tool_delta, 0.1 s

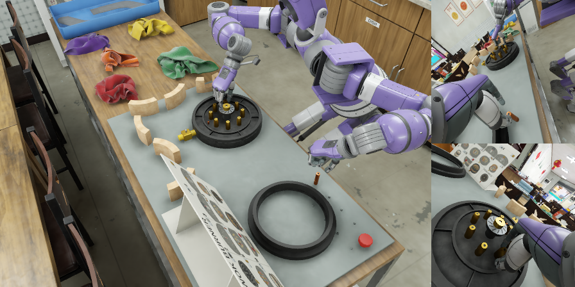R -2 901 1071, -2 100 -2, -64 -3 -77, 14, tips 15 27 124, 15 67 126, 6 44 69, -10 41 63. L 289 871 712, 0 100 0, 82 0 -58, 14, tips 15 -26 124, 15 -68 125, 6 -43 74, -10 -40 66. Base. Camera 967, -3 73 69, 100 4 0

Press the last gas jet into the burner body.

R502501499503500500500t500501500i500500500m500500502r500500502 L500500500500500500499t500500500i500500500m500500500r500500500 B500500500
